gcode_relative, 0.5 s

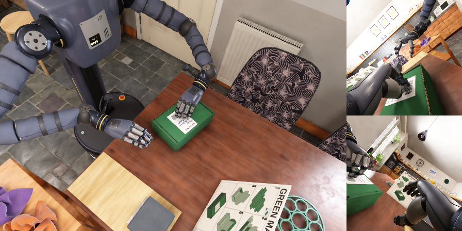R 506 -194 881, 68 18 -71, 68 18 71, 69, tips 15 4 125, 21 89 126, 4 89 125, -13 89 122, -27 91 109. L 534 14 835, 1 -51 -86, 0 86 -51, 0, tips 13 -48 122, 22 -52 126, 4 -53 126, -13 -46 121, -27 -49 109. Base. Camera 775 -443 1612, -28 47 -84, 81 59 6

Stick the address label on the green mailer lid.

T1 G91 G1 X0.0 Y0.0 Z0.0 A0.0 B0.0 C0.0 S69.7
T2 G91 G1 X-18.6 Y3.5 Z-0.1 A0.1 B0.0 C-0.2 S0.0
